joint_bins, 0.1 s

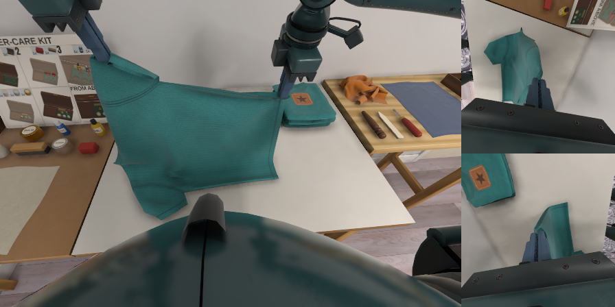R joints 113 42 -102 103 98 -84 -29, 483 -169 1040, 19 0 -98, -98 1 -19, 4. L joints 122 43 -98 97 103 -92 -36, 491 193 1139, 26 0 -97, 97 -1 26, 3. Torso joints 377. Base. Head -6 52. Camera 105 -7 1298, 62 -6 -78, -10 -100 0

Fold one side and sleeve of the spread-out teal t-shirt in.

125 126 127 124 124 132 126 0 124 126 127 125 124 132 126 1 128 128 128 128 128 128
